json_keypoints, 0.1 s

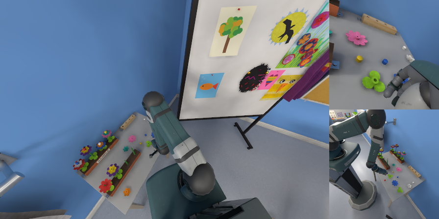R 392 112 68, -2 14 -99, 100 8 -1, 14, tips 17 27 107, 18 67 108, 7 43 74. Base. Camera 15 148 962, 64 -21 -74, -32 -95 0
{"arm": {"points": [395.1, 95.3, 187.2, 375.7, 110.4, 68.5, 409.3, 112.9, 68.1], "thumb": [17.4, 26.6, 106.8], "index": [17.8, 67.2, 107.5], "middle": [6.6, 43.5, 74.0]}, "base": [0.0, 0.0, 0.000]}

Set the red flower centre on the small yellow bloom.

{"arm": {"points": [409.8, 61.3, 157.1, 393.0, 78.0, 38.3, 426.7, 77.0, 38.2], "thumb": [17.3, 26.8, 106.7], "middle": [6.6, 43.5, 73.6]}}
